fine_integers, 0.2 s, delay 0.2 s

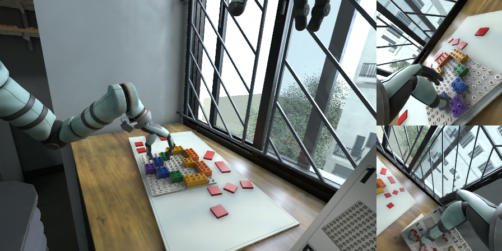R 470 -170 403, 0 0 -100, 100 0 0, 81, tips 13 -10 103, 18 89 104, 3 90 105. L 481 180 72, 0 1 -100, -99 11 0, 39, tips 13 -13 105, 20 -66 106, 6 -64 105. Camera 296 -316 356, 47 82 -33, 88 -48 5
46957,-17032,40252,-22199,-22210,32,8060,1263,-1035,10330,1784,8898,10428,338,8962,10529,48145,17965,7231,-20942,23364,145,3914,1270,-1319,10456,2006,-6576,10583,575,-6412,10483

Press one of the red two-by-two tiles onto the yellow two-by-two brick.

46962,-17040,40242,-22204,-22215,23,8060,1258,-1031,10331,1785,8896,10429,337,8961,10529,48143,17969,7227,-20918,23381,144,6022,1267,1017,10327,1338,-8908,10367,484,-3721,6539
